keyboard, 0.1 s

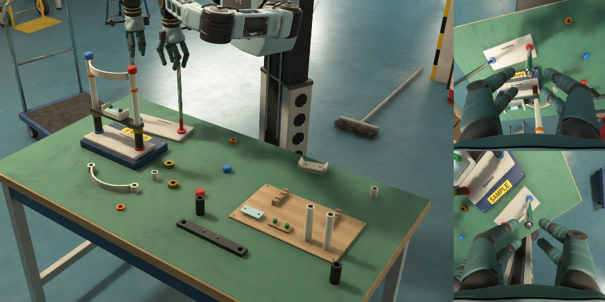R -326 749 1910, 0 100 0, -31 0 95, 29, tips 18 -23 131, 19 22 131, -19 21 130, -19 -21 131. L -183 749 1795, 0 100 0, 68 0 -73, 43, tips 19 30 131, 19 -29 131, -19 -27 131, -19 27 131. Base. Camera 1787, 0 52 85, 100 0 0

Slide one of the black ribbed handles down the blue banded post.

R> a7 r9 w11 q1 l1 L> d5 r5 s16 k1 q4 j1
